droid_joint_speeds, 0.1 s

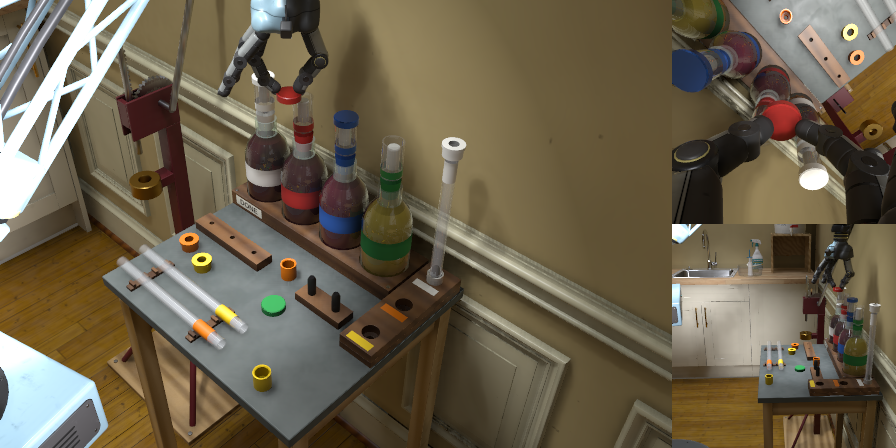R joints 17 43 34 81 -24 63 -99, 826 59 346, 0 1 -100, -50 87 1, 20, tips 0 -23 176, 30 107 170, 0 21 178, -30 96 176. Torso joints 557. Camera -108 -548 935, 68 37 -63, 49 -87 1

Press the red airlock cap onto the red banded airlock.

[-0.06, 0.14, -0.04, -0.18, -0.03, 0.03, -0.03, 0.96, 0.000, 0.000, 0.000, 0.000, -0.031, 0.004, 0.000, 0.000, 0.000, 0.000, 0.000, 0.000, 0.000]
